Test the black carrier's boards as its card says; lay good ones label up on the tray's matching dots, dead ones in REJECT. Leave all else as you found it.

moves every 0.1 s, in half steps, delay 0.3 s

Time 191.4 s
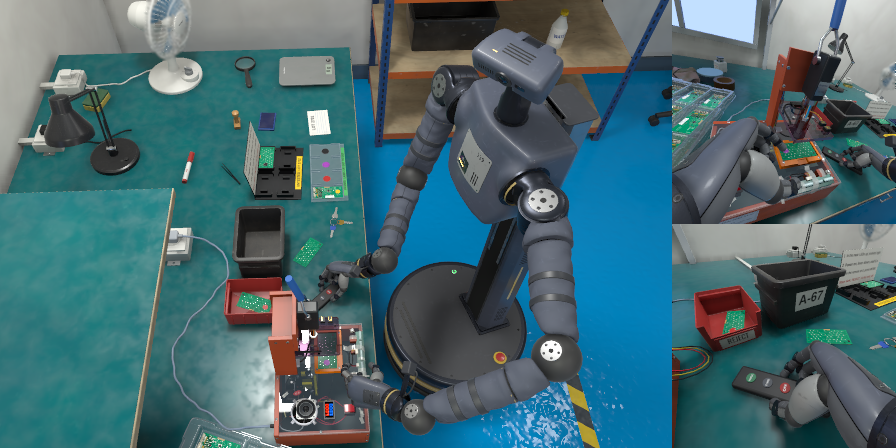C554 R494877464461582459429501570020t515523624i516569625m506545563r490543556l478542551e558838542 L515839390494564577600503504026t515482625i515424625m507457574r490460566l478461560e607772367

hold
L500498502
hold
hold
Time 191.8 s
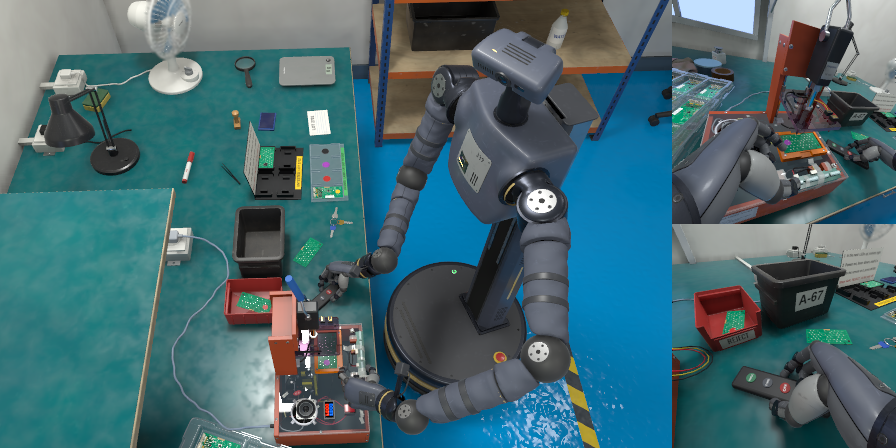C554 R494877464461582459429501570020t515523624i516569625m506545563r490543556l478542551e558838542 L514843391495564576600502504026t515482625i515424625m507457574r490460566l478461560e606773368

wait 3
Rt502513497i501487497 L489502506t500496499i500502500
Rt499500500i500499500 L473508511502500500500t500492499i500507500m500500499r500500498l501500499
Rt500498500i500501500 L449516521506502499500t500497500i500502500m499500500r500500499l501500500
Rt500498500i501503500 L434524528508502500500t500502500i500499500r500500501
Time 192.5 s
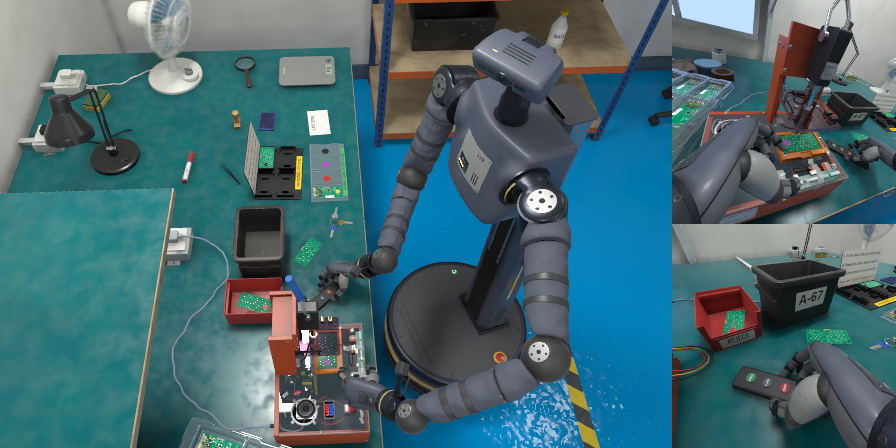C554 R494877464461582459429501570020t515522624i516569625m506545563r490543556l478542551e558838542 L514843391495564576600502504026t515482625i515424625m507457574r490460566l478461560e605773368

Rt500497500i500504500 L433526540m500500501r500500501
Rt500495500i500506500m500499503r500499502l500499501 L446526547
Rt500496500m500499506r501496503l501497503 L465520546496498499500
Rt501498500r500499505l500499504 L478520541492498498500
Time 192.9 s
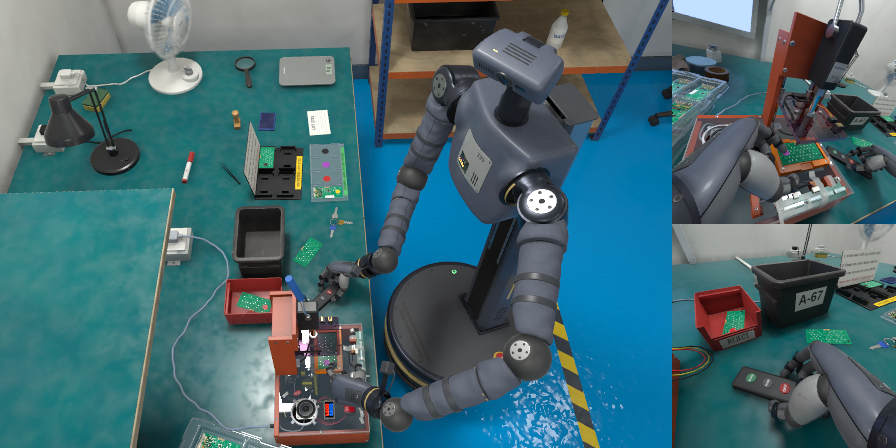C554 R494877464461582459429501570024t515520624i516572626m506545563r490543556l478542551e558838542 L503847396496561579600502503022t515479624i515427625m506457574r490460566l479461560e592779372

Rm500500506r500499504l501499503 L488516528490500498500
Rm500499505r500501505l501500506 L495514513490500498500
Rt500501500m500499504r500499505 L499510506
Rm500500503 L502508502496500501500
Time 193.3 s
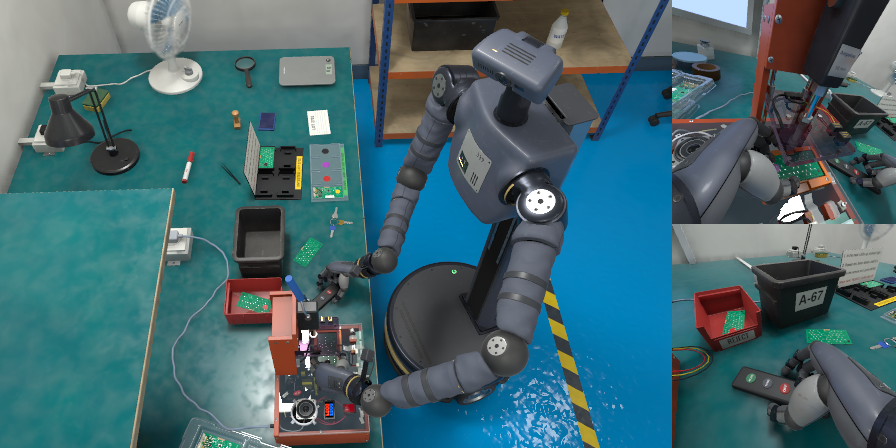C554 R494877464461582459429501570030t515516624i515577626m506544569r490541560l478540554e558838542 L495852405496564577600501504024t515480624i515426625m506457574r490460566l479461560e587781374

Rr500500502l500500501 L502506502496500501500
Rr500500501
hold
L500500500
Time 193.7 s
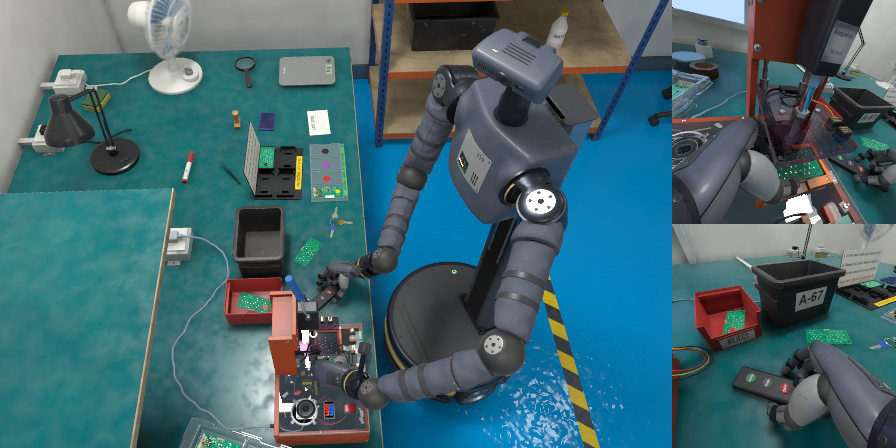C554 R494877464461582459429501570029t515516624i515577626m506544574r490540565l479539559e558838542 L495854406496567574600501504024t515480624i515426625m506457574r490460566l479461560e587781374

Lt499496500i500504500
Lt499488500i500511500
Li500511500
Lt500491498i501507498m500500499r500500499l500500499
Lt501482495i502517495m500500497r500500497l500500497
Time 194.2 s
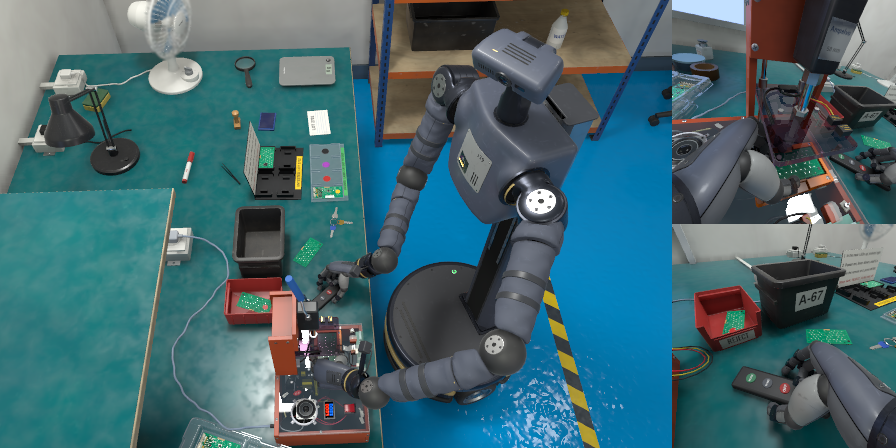C554 R494877464461582459429501570029t515516624i515577626m506544574r490540566l479539559e558838542 L495854406496567574600501504020t516478624i515429626m506457574r490460566l479461560e587780374

Lt502475491i504524491
Lm500500497r500500497
Lm500500497r500500497l501500498
Lm500500497l501499498
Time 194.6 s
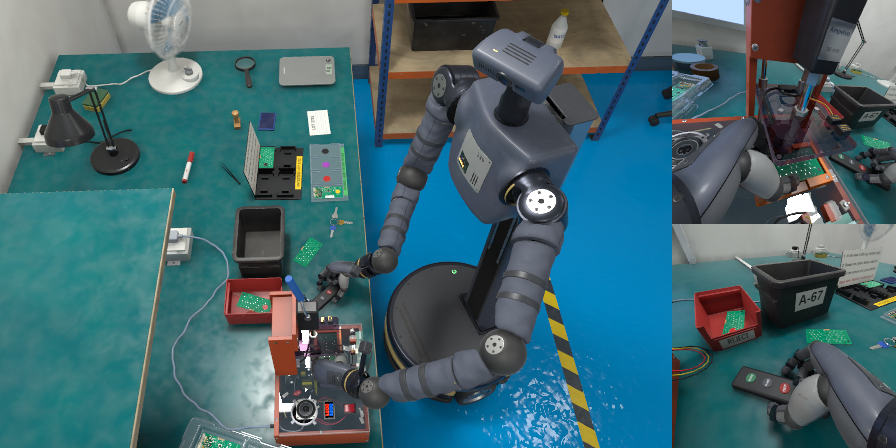C554 R494877464461582459429501570029t515516624i515577626m506544574r490540566l479539559e558838542 L495854406496567574600501504018t516477624i516431625m507457572r490460563l479460557e587780374

Lm500500497r500500497l501499498
Lm500500497r500500497l500500498
L499500504
L499498506m500500497r500499497l500500498
L499492504504500499500
L499488504508500500500
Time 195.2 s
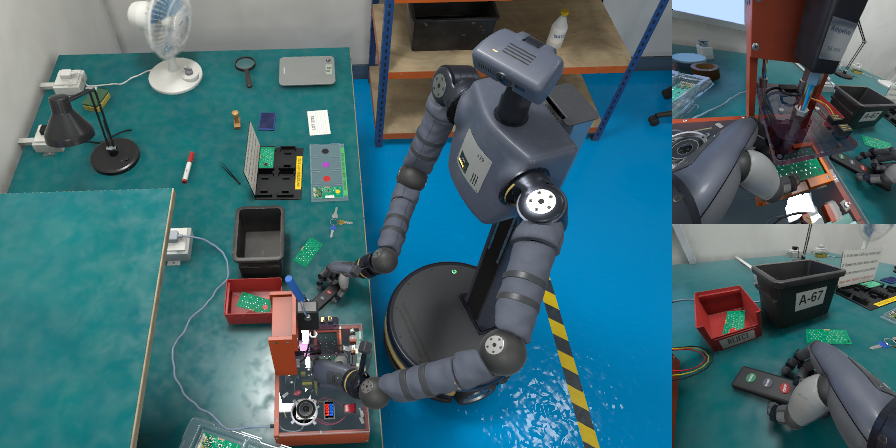C554 R494877464461582459429501570029t515516624i515577626m506544574r490540566l479539559e558838542 L495854406496568574600501504018t516478624i516431625m507457567r490460559l479460554e587780374

L498484500510500502500t503475493i502522493m500499498r500499499l500499499
L498482498508500502500
hold
L502498500502502500500t502483496i501515496m500499499r499499499l500499499
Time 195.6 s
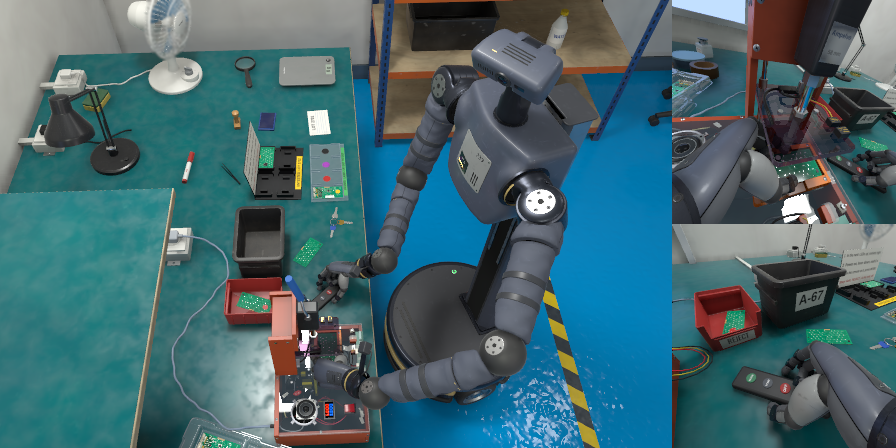C554 R494877464461582459429501570029t515516624i515577626m506544574r490540566l479539559e558838542 L495852407496564577600501504018t513477624i517431625m507456564r490459557l479459552e588781374

Lt502481495i502518495
L500498500500500500500t502478494i502520494r500498499
Lt502480495i503518495
Lt501488497i501510497
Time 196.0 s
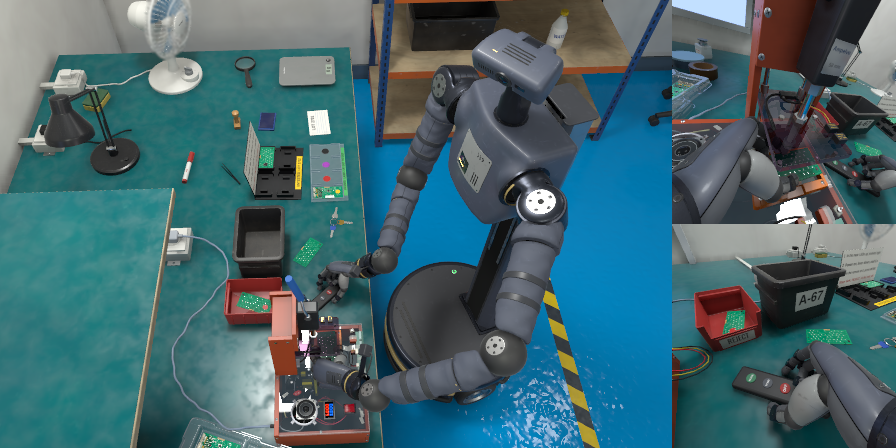C554 R494877464461582459429501570029t515516624i515577626m506544574r490540566l479539559e558838542 L495851407496562578600501504019t515477624i515431625m507455562r490458556l478458551e587781374

R500498500 Lt501485496i502514496
R500486502 L502494492502500500500t502482495i502517495
R500470502 L502486480506500501500t501484496i502515496
R501454504498500500500 L510484461506500501500t501490498i501509498
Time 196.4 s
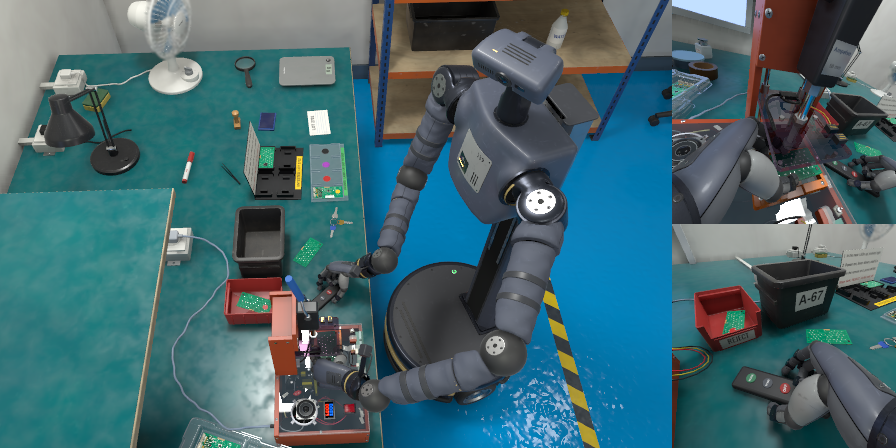C554 R494877464461582459429501570029t515516624i515577626m506544574r490540566l479539559e558838542 L495851406496562578600501504019t515476624i515430625m507455562r490457556l478458551e587781374

R502442511494502501500e493500513 L522486451504500503500
R504440531484504499500 L550486461504500503500
R506446552474506499500 L578484478504500501500
R507458569467508500500 L596482498
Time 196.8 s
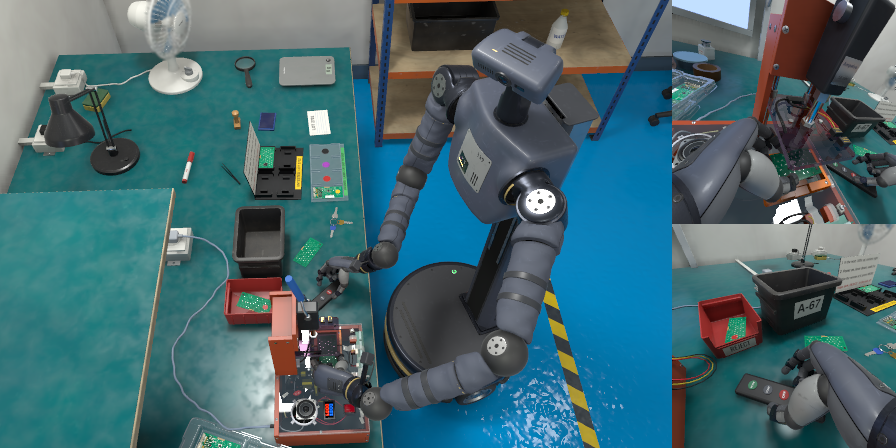C554 R495868465460581458429503571029t515516624i515577626m506544574r490540566l479539559e558838543 L497848399495559580600502504019t515476624i515430625m507455562r490457556l478458551e589780374

R508464573465508499500 L598482521504500499500
R508466573464508499500e532502590 L573488555508500500500
R506468573464508499500e531496592 L541494585513500498500
R504470572464508499500e536492590 L517496603515498497500
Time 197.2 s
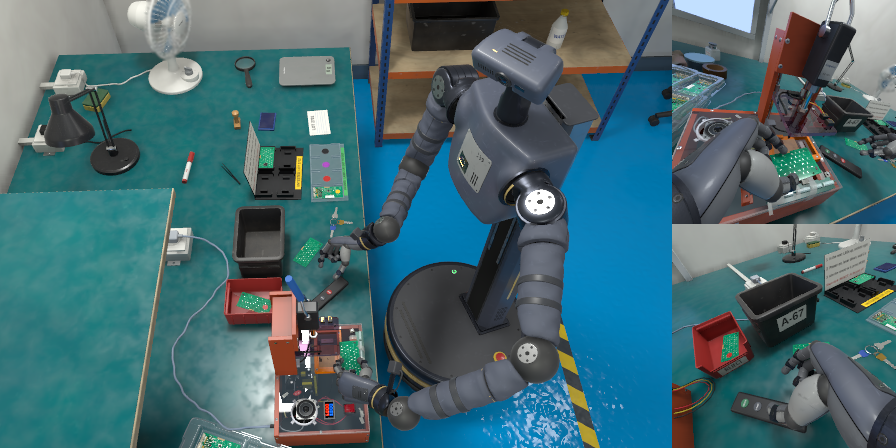C554 R496858477459571443433519572029t515516624i515577626m506544574r490540566l479539559e563840558 L516845398495557582600502505019t515476624i515430625m507455562r490457556l478458551e607776368

R506470573464508499500e540486587 L506496607519498496500
R509468571464508499500e542480588 L502494608522496492500
R509468571464508499500e542474588 L498496606527494489500
R509468571464510499500e545468586 L494498597529492485500
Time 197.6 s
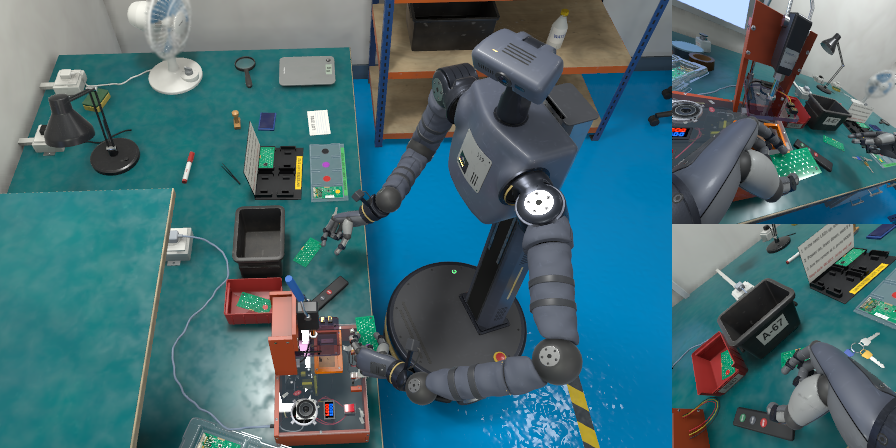C554 R497851492455553428437539568029t515516624i515577626m506544574r490540566l479539559e570838577 L521843419495548587600500506019t515476624i515430625m507455562r490457556l478458551e612776368

R507468569464510499500e559466573 L487498587532492484500
R508470567463508501500e581468554 L485496577532492482500
R509470569463508501500e594470540 L485498568532490480500
R509470569464508499500e594468528 L486498564530490479500
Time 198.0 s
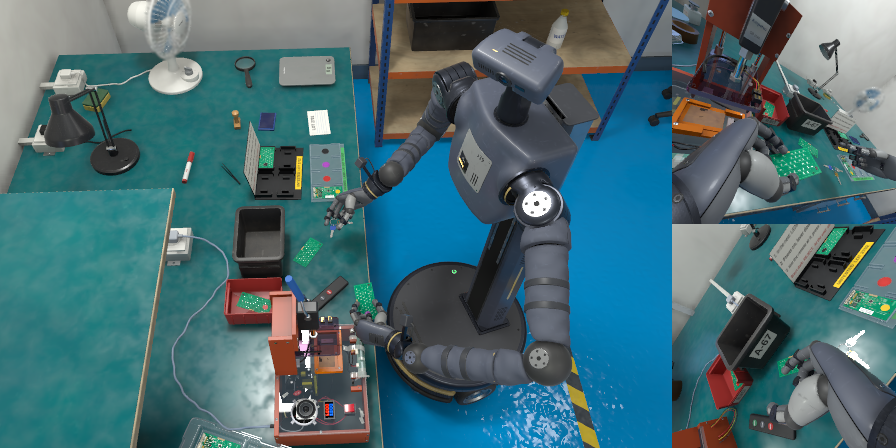C554 R499843507451533420442556559029t515516624i515577626m506544574r490540566l479539559e581832595 L520842440494530595599488510019t515476624i515430625m507455562r490457556l478458551e608783370

R510468567464508499500e588466519 L486498564530490479500
R508470565465508499500e581466514 L484498564530490479500
R507474560467508500500e567468511 L484498564532490482500
R503480545475506501500e545472511 L484498562532490482500
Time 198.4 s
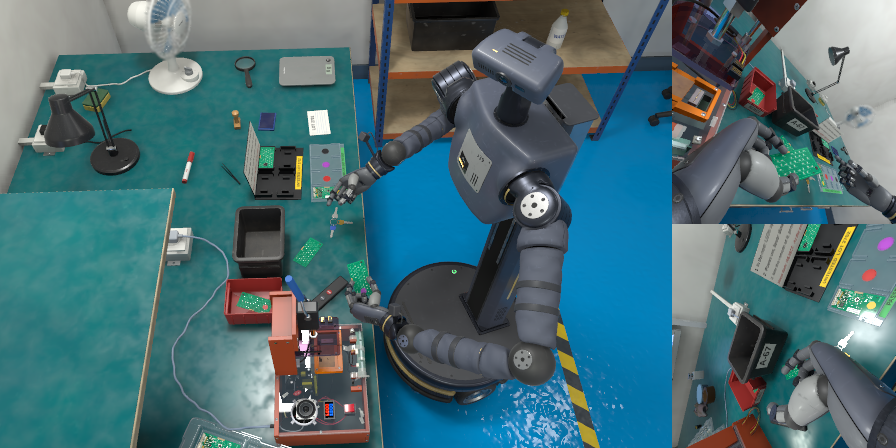C554 R501835521446511416445571544029t515516624i515577626m506544574r490540566l479539559e600825602 L517840454490508599595470512019t515476624i515430625m507455562r490457556l478458551e603791374

R503486529485504501500e522480510 L486498562530490479500
R502494513494502501500e509488508 L486498564530490479500
R499498504498502500500 L485498566530490479500
L486498564530490479500
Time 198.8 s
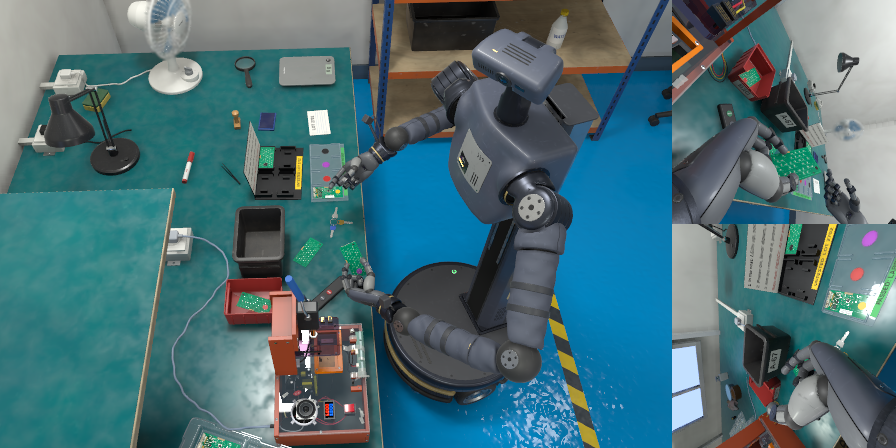C554 R502830531443496418447578533029t515516624i515577626m506544574r490540566l479539559e610819605 L513839468483487598589454510019t515476624i515430625m507455562r490457556l478458551e600802380

L486498564530490479500
L487498567530490481500
L487496567530490481500
L485496566530490479500
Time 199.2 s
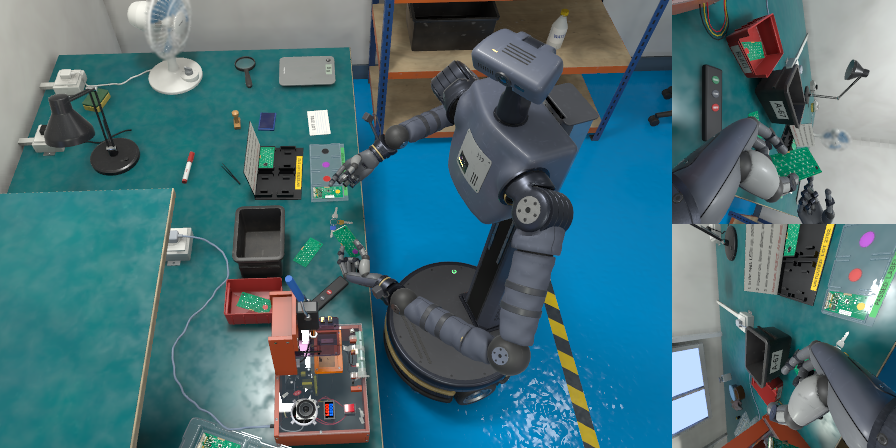C554 R502830532442495419447578533029t515516624i515578626m506544574r490540566l479539559e610818605 L509838482473469591580440503019t515476624i515430625m507455562r490457556l478458551e600816390

L485496566532490480500
L487496567532490480500
L487496567530490479500
L487496567530490479500
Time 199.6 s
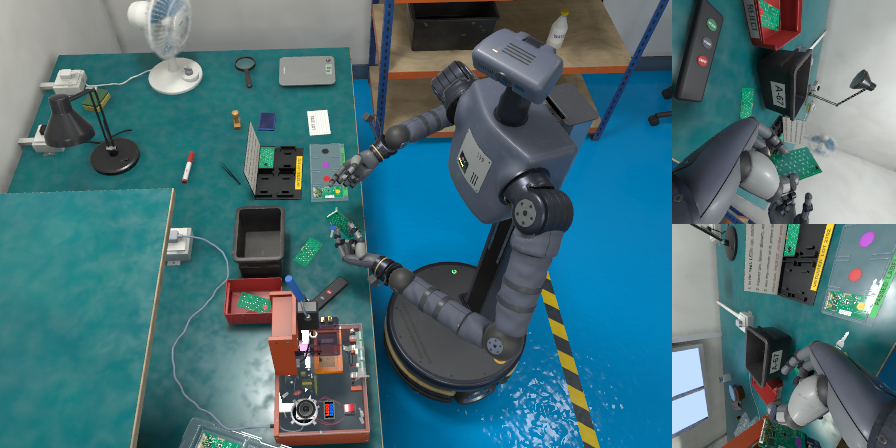C554 R502830532442495419447578533029t515516624i515578626m506544574r490540566l479539559e610819605 L506836496461454579570429493019t515476624i515430625m507455562r490457556l478458551e603829407

L487494567530492479500
L488494565530492481500
L488496561528492483500
L491498545519494485500
